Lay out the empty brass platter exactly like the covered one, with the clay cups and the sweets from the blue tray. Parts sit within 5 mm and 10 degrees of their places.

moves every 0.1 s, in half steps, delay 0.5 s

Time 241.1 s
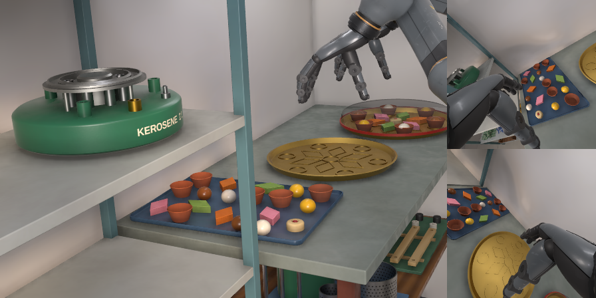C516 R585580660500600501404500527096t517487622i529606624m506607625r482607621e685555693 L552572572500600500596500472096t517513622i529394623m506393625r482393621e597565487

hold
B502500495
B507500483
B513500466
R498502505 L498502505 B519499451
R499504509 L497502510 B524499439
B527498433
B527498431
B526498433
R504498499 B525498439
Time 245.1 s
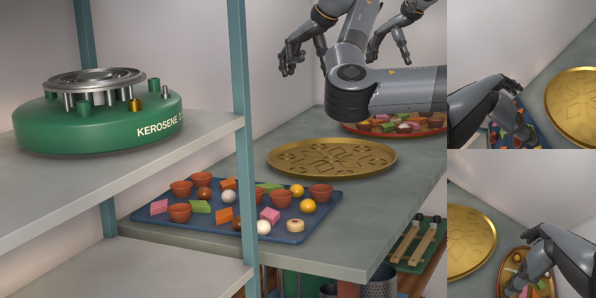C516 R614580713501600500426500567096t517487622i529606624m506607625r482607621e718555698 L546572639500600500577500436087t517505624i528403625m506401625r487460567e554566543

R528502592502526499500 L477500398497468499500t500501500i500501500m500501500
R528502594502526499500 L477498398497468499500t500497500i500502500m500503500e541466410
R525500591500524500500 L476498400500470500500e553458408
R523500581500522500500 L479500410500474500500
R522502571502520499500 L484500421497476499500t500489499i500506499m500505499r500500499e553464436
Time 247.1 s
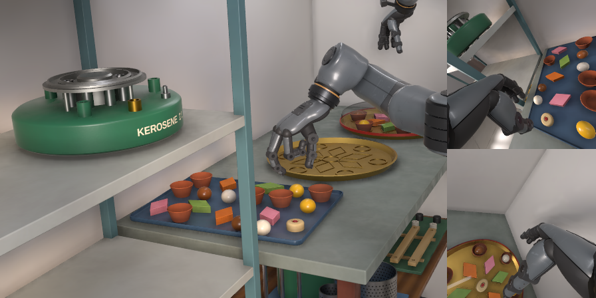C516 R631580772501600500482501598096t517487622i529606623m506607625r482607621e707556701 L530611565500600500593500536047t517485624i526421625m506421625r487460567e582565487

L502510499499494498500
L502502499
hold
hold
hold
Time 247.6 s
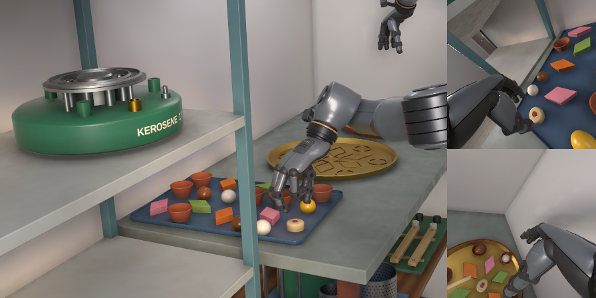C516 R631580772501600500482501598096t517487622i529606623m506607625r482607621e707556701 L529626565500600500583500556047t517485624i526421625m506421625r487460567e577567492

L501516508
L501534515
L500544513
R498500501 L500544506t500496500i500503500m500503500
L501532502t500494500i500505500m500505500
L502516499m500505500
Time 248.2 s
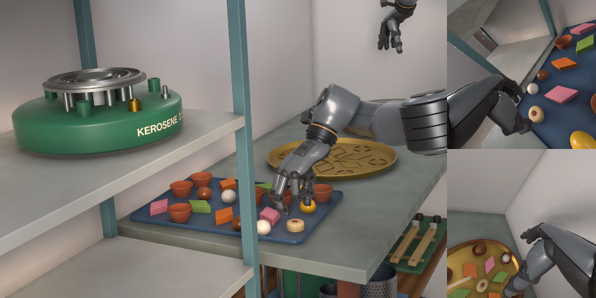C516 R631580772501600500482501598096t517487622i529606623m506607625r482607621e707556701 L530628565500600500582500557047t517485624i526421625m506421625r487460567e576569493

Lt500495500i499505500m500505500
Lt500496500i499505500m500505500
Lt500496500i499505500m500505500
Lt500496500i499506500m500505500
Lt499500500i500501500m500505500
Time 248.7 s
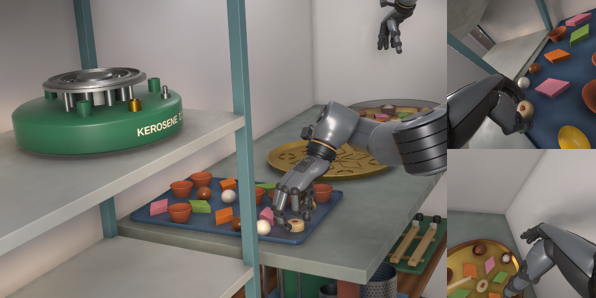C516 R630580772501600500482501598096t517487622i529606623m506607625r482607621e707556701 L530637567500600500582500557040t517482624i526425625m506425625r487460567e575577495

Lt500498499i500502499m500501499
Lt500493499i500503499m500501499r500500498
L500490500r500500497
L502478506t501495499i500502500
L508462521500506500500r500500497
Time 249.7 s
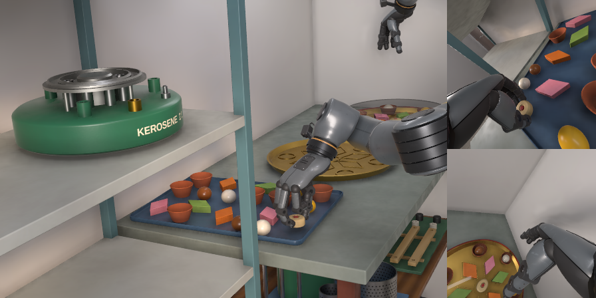C516 R630580772501600500482501598096t517487622i529606623m506607625r482607621e707556701 L531633569500600500583500556029t517477624i526431625m506431624r487460564e574576495

L533498601502528499500r500499499e470536575
L534500603502528499500e474534580
L534500603500530500500t500495499m500502499e479528580
L533500601500530500500r500499499e483520581
L533500601502528499500e487514580
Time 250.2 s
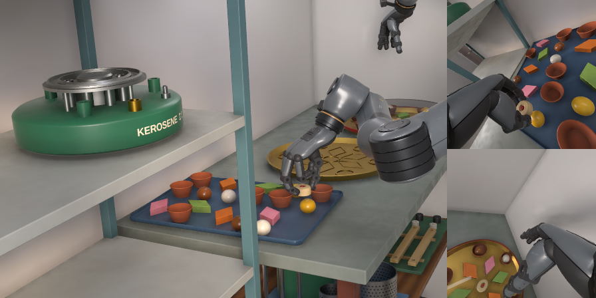C516 R630580772501600500482501598096t517487622i529606623m506607625r482607621e707556701 L538625592500600499594500534029t517477623i526431624m506431624r487460562e566585510

L533500601502528499500i500503500m500502500r500500499
L533500601502530499500
L533500601503530501500
L533498601503528501500
L531498602502528499500e505492577
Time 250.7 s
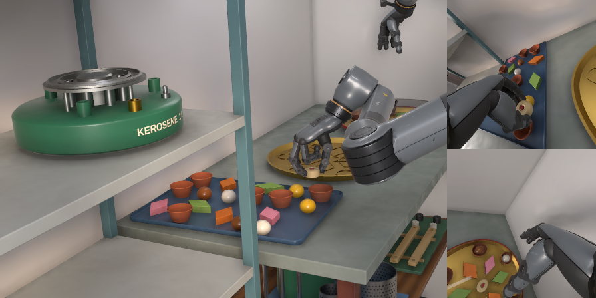C516 R631580772501600500482501598096t517487622i529606623m506607625r482607621e707556701 L547625620500600499600500507029t517477623i526431624m506431624r487458560e560591533

L531500602502530499500e506486574
L533502601502530499500e512488572
L533504601502530499500e518492572
L532504597502528499500e521490569
L527512586502528499500e521492556
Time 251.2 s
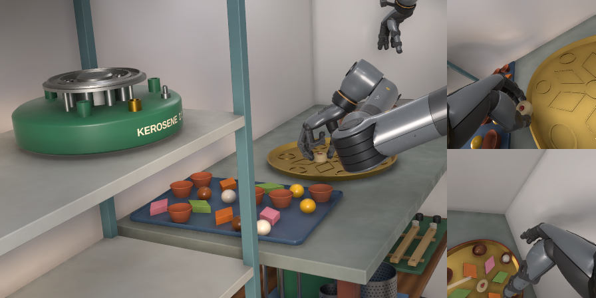C516 R631580772501600500482501598096t517487622i529606623m506607625r482607621e707556701 L556625648500600499598500480029t517476623i526431625m506431625r487459560e560592555

L521518569502528499500
L511520541502524499500
L504518518502516499500
L500510504502508499500
hold
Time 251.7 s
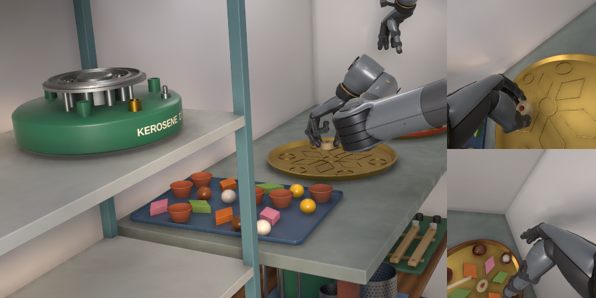C516 R631580772501600500482501598096t517487622i529606623m506607625r482607621e707556701 L565627677500600499587500451029t517476623i526431625m506431625r487459560e565589575

L499500498502500499500
L499500498
hold
hold
hold
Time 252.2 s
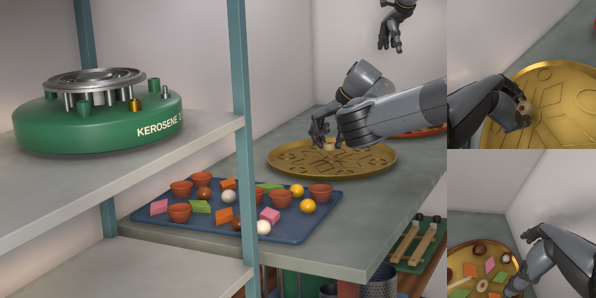C516 R631580772501600500482501598096t517487622i529606623m506607625r482607621e707556701 L566630681500600499582500442029t517476623i526431625m506431625r487459560e566589577

L503512497
L504526494
L504530494
L501526497t501497499
L500518500t500499500i500501500m500501500
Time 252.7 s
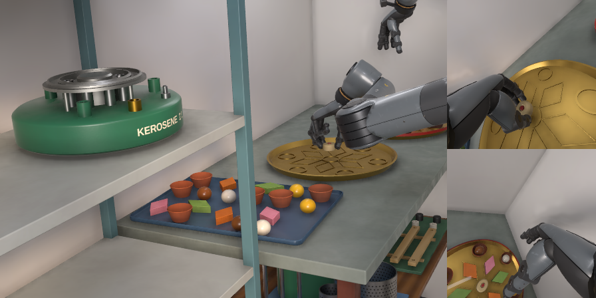C516 R630580772501600499482501598096t517487622i529606623m506607625r482607621e707556701 L566630681500600500582500442029t517476623i526431625m506431625r487459560e566589577

L500508500t500501500i500499500m500499500
Lt500501500i500498500m500498500
Lt500502500i500497500m500497500
Lt500502500i500497500m500497500
Lt500505500i501494500m500494500r500500501
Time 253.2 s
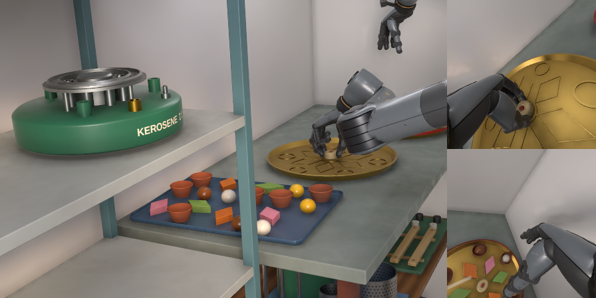C516 R630580772501600499482501598096t517487622i529606623m506607625r482607621e707556701 L567636680500600500582500442029t517477623i526431625m506431625r487459560e567592576

Lt500503500r500501504
Li500497500r500501505
L500498500t500501500r500501505
L499488498
L498472494r500500502
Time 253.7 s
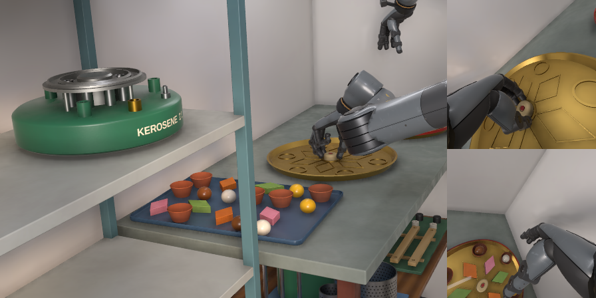C516 R631580772501600499482501598096t517487622i529606623m506607625r482607621e707556701 L567636680500600500582500442036t517480623i526427625m506427625r487459560e567592576

L491454480e484480485
L481444460500498500500e476476469
L468450437500496500500e471484445
L459464417500496500500t500503501i500498500m500498500e470490424
L453482407498494501500i500497500m500497500e474494412
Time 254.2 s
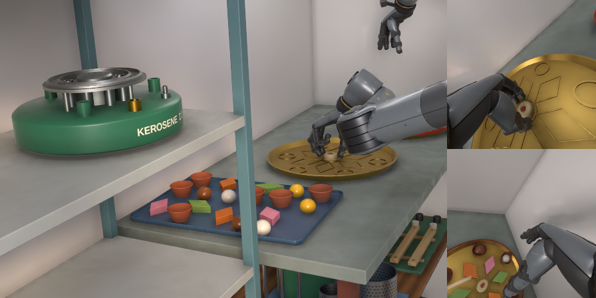C516 R631580772501600499482501598096t517487622i529606623m506607625r482607621e707556701 L566634680500600500582500442042t517482623i526424625m506424625r487460566e566592576

L449492404498494501500t500503500e480494405
L451500403499496498500e487494400
L451500403499496498500e493488400
L451500403498494501500e499482400
L450500405498494501500
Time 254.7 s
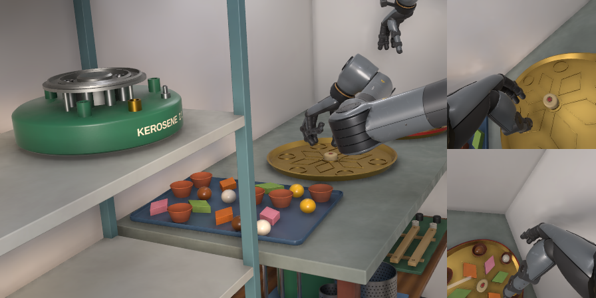C516 R631580772501600499482501598096t517487622i529606623m506607625r482607621e707556701 L557623662499600501584501445046t517485624i526422625m506422625r487460566e559588559

L450500405500494500500
L452500405500494500500
L451500403
L452500405497496499500e529446412
L452498405498494501500e533432422
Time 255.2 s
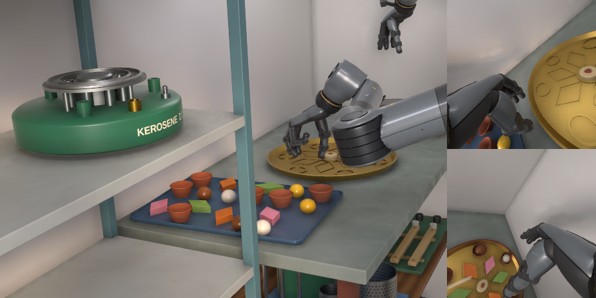C516 R630580772501600499482501598096t517487622i529606623m506607625r482607621e707556701 L544623635500600500586501449048t517486623i526421625m506421625r487460566e558584531

L450498405500494500500
L450502405500494500500
L453504407500494500500
L459510417500496500500
L467516433500496500500
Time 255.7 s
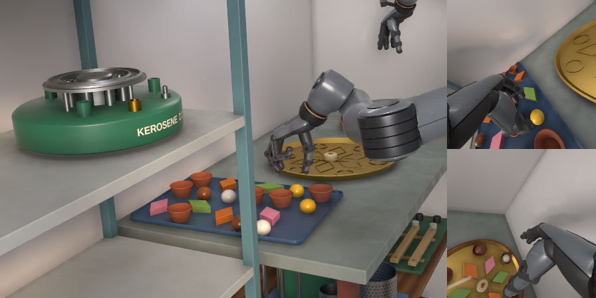C516 R631580772501600499482501598096t517487622i529606623m506607625r482607621e707556701 L531623609500600500588500453048t517486623i526421625m506421625r487460566e566571506

L478520459500496500500
L489518481498496501500
hold
hold
hold
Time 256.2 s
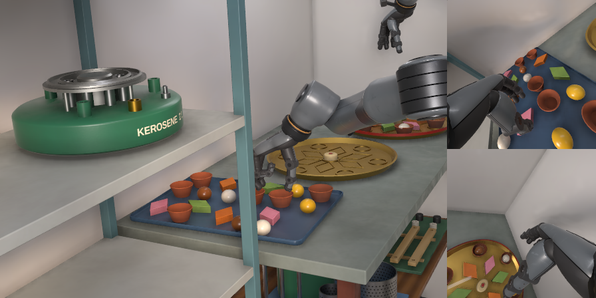C516 R631580772501600500482501598096t517487622i529606623m506607625r482607621e706556701 L519625585500600500591500458048t517486623i526421625m506421625r487460566e577552494

hold
hold
L500518500
L500536500502502499500
L500544500502504499500
L499542498500504500500t500496500i500503500m500503500
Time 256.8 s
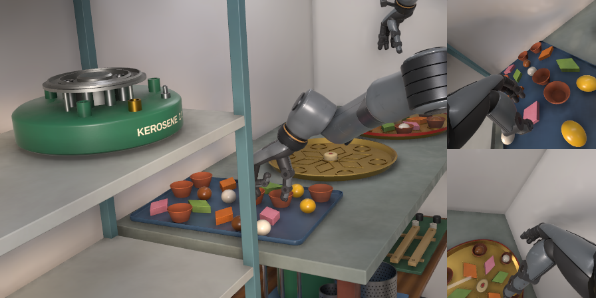C516 R631580772501600500482501598096t517487622i529606623m506607625r482607621e707556701 L518627583500600500591500459048t517486623i526421625m506421625r487460566e577552494

L499528498t500494500i499506500m500505500
L500514500m500505500
L500506500t500495500i499506500m500505500
Lt500496500i499507500m500505500
Lt500501500i500502500m500505500
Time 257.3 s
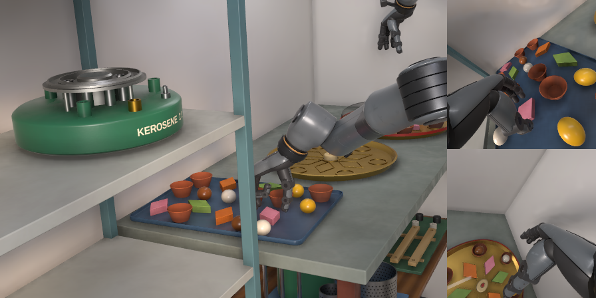C516 R631580772501600500482501598096t517487622i529606623m506607625r482607621e707556701 L518635583500600500590500457048t517485623i526421625m506421625r487460566e576557494

Lt500499500i500503500m500501500
L502498499t501494499i500503499m500501499r500500498
L502490499r500500497
L501478504t501492499i500504499m500503499
L507460519500498500500r500500497
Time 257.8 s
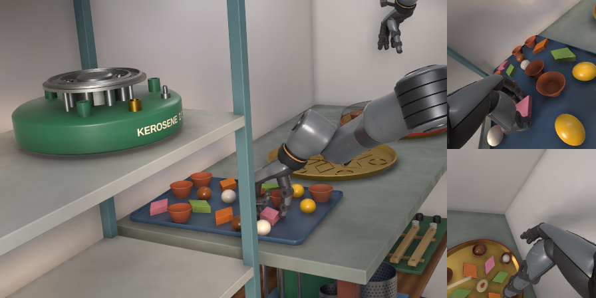C516 R631580772501600500482501598096t517487622i529606623m506607625r482607621e707556701 L518637584500600500590500457036t516481624i526428625m506428625r487460566e576559494

L515448539500494500500t501494499r500500497
L522452566500490500500
L527466586500488500500
L532482599500488500500t500495499r500499498e448582568
L533494601500486500500e450576584
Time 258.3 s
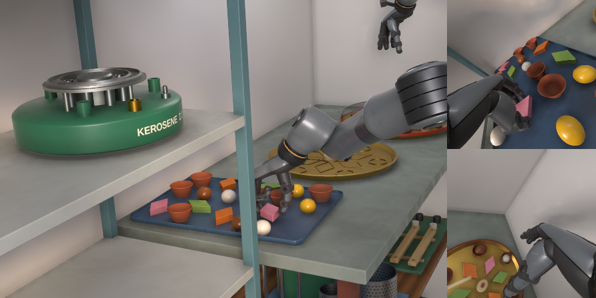C516 R630580772501600500482501598096t517487622i529606623m506607625r482607621e706556701 L518633585500600500591500458035t517480623i526429625m506428624r487460563e576557494

L535498600500486500500
L537500601500488500500
L536500602500488500500
L535500600500486500500
L535500600500486500500
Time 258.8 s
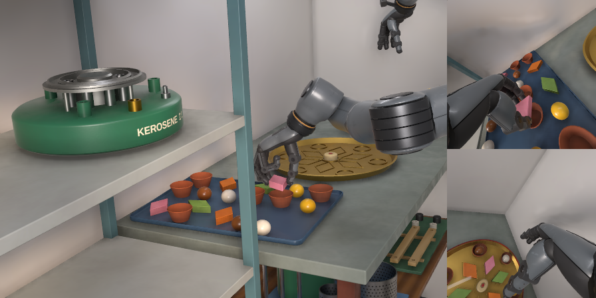C516 R630580772501600500482501598096t517487622i529606623m506607625r482607621e707556701 L526625608500600500595500468034t517480623i526429625m506429624r487459560e564574509

L535500600500488500500e497516614
L537500599500488500500e505506613
L535498600501488502500e514504612
L535498600501488502500e524502611
L535500600502486499500e532496610
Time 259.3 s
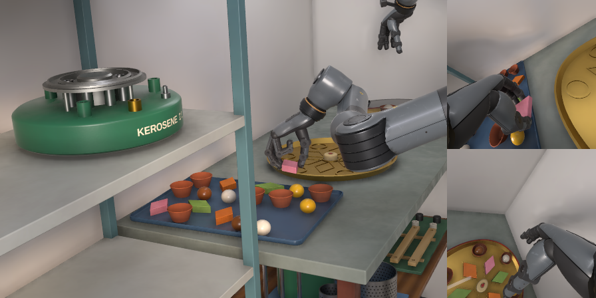C516 R630580772501600500482501598096t517487622i529606623m506607625r482607621e707556701 L535625635500600500598500480034t516480623i526429625m506429624r487459559e558588539

L535500600502486499500e540488609
L535500600501488502500e551486605
L535502600501488502500e564482604
L533506596502488499500e573476599
L529512585502488499500e578474591
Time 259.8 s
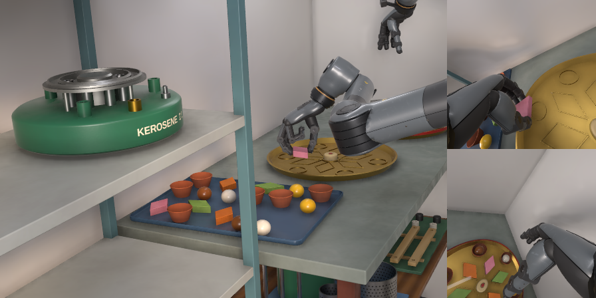C516 R630580772501600500482501598096t517487622i529606623m506607625r482607621e707556701 L545625663500600499600500493034t516480623i526429625m506429624r487459559e563588571

L523516568503486501500
L513518542503490501500
L506518517503494501500
L499512503502496499500
hold
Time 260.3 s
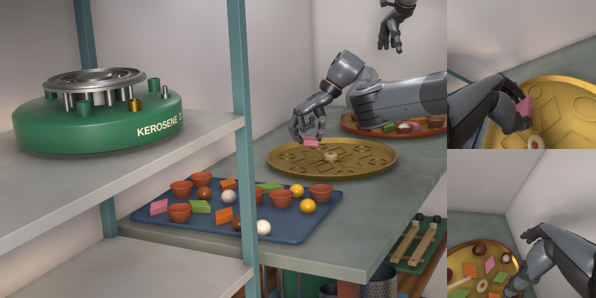C516 R631580772501600500482501598096t517487622i529606623m506607625r482607621e707556701 L554626689501600499600500505034t516480623i526429625m506429624r487459559e581582599

hold
hold
hold
L498514501
L494528502500498500500
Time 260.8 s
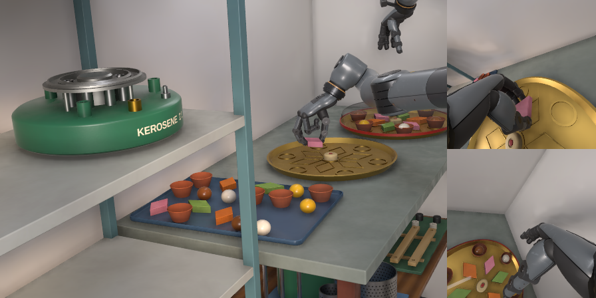C516 R630580772501600500482501598096t517487622i529606623m506607625r482607621e707556701 L556630695500600500599500511034t516480623i526429625m506429624r487459559e591581607

L496530501
L498526501501498502500t501495500m500501500e510504503
L499518498t500498500i500501500e501498504
L499508498t500501500i500499500m500499500e499496503
Lt500501500i500498500m500499500e499498503
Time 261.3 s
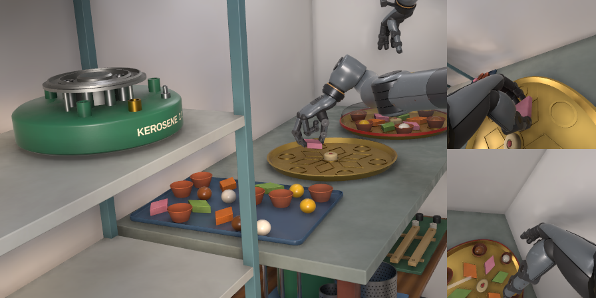C516 R630580772501600500482501598096t517487622i529606623m506607625r482607621e707556701 L555633696500600500599500512034t516480623i526429625m506429624r487459559e592582607

Lt500502500i500498500m500498500
Lt500503500i500497500m500497500
Lt500503500m500497500
Lt500502500i500496500m500497500r500501502
L500496500t501500500r500501504
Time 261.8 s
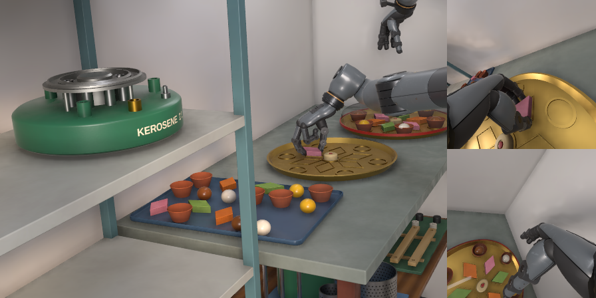C516 R631580772501600499482501598096t517487622i529606623m506607625r482607621e707556701 L555637696500600500599500512039t516482623i526427625m506427625r487459559e594582608

L499486498r500501505
L496472495r500500505
L484454485
L467440469i500501500r500500502
L445448450e426486450
L426464433t500501500i500499500m500499500e421492437
L419482425499502498500e427500429
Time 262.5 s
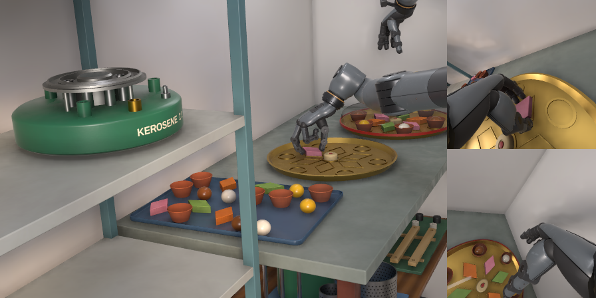C516 R631580772501600499482501598096t517487622i529606623m506607625r482607621e707555701 L555635695499600500599500512044t517484623i526423625m506424625r487460564e592581607

L417492424
L417498426
L419500425500502500500
L419500425
L417500424e467496433
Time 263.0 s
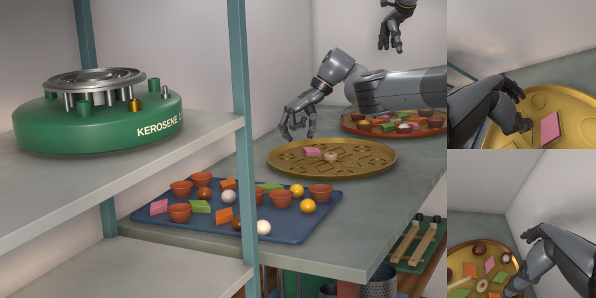C516 R631580772501600499482501598096t517487622i529606623m506607625r482607621e707556701 L541623683499600500599501512044t517484623i526423625m506423625r487460566e573578592

L417500424e472492436
L417500424498502501500e477492438
L419500425
L417498424
L417500424500502500500
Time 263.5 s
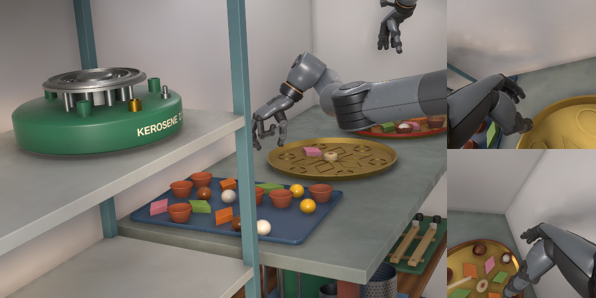C516 R631580772501600499482501598096t517487622i529606623m506607625r482607621e707556701 L517622661500600501599500510045t517484623i526422625m506423625r487460566e561580573

L417500426
L418500423e492490462
L419498425e495486468
L418498423500502500500
L418500423
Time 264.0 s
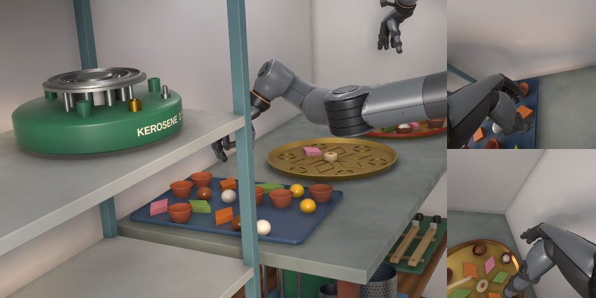C516 R631580772501600499482501598096t517487622i529606623m506607625r482607621e707556701 L496622642500600500600500509045t517484623i526422625m506423625r487460566e557578558

L417502424
L420506427
L432512438501502502500
L445516450
L465518468
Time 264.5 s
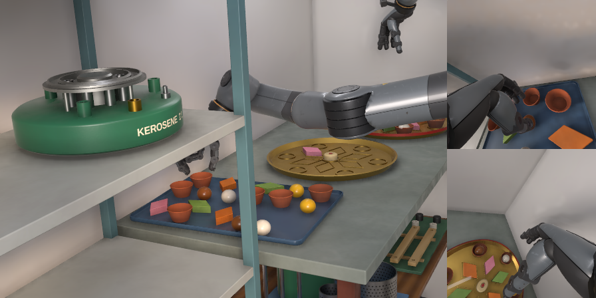C516 R631580772501600500482501598096t517487622i529606623m506607625r482607621e707556701 L471622619500600500600500507045t517484623i526422625m506423625r487460566e555576551

L484516487
L497510497
hold
L500500500
hold
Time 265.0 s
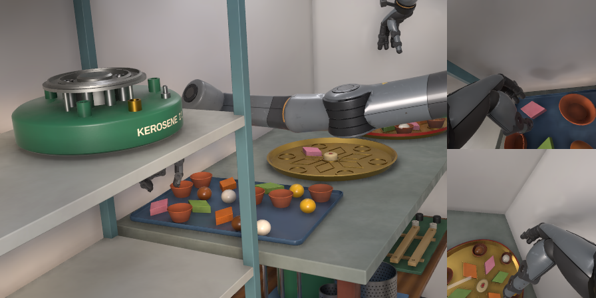C516 R630580772501600500482501598096t517487622i529606623m506607625r482607621e707556701 L455625604500600500600500506045t517484623i526422625m506423625r487460566e556576555

hold
L501516504500502500500
L500534506500504500500
L500544504500504500500
L500540504t500497500i500504500m500503500
L500526500500502500500t500495500i499506500m500505500
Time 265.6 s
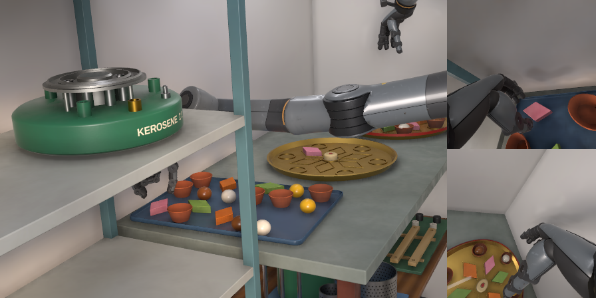C516 R631580772501600500482501598096t517487622i529606623m506607625r482607621e707556701 L454627603500600500600500506045t517484623i526422625m506423625r487460566e556577556

L502514499t500495500m500505500
Lt500496500i499506500m500505500
Lt500501500i500502500m500502500
Lt500497499i500503499m500502499
Lt500495499i500503499r500500497
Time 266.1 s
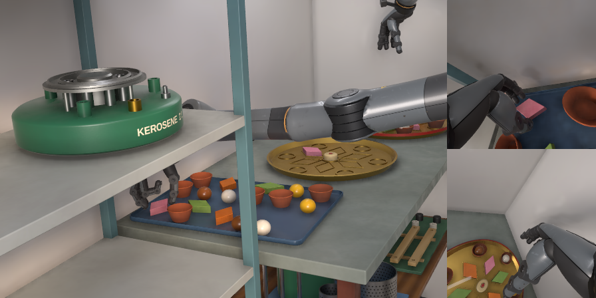C516 R630580772501600500482501598096t517487622i529606623m506607625r482607621e707556701 L454636605500600500600500504043t517483623i526424625m506424625r487460566e558581560

L500500500t500493499i500503499m500502499
L500490500r500500497
L503480503r500500497
L514464508500508500500e489482457
L529452515500516500500t501495500r500499498
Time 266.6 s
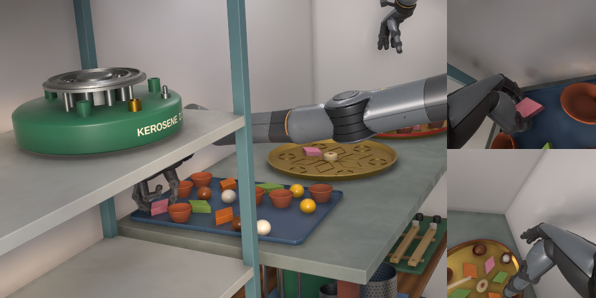C516 R631580772501600499482501598096t517487622i529606623m506607625r482607621e707556701 L454637604500600500600500503036t517481623i526429625m506428624r487460566e558581560

L551452524500526500500
L572462533500534500500
L581476540500538500500r500499499
L584488544499540498500
L585496545501540497500
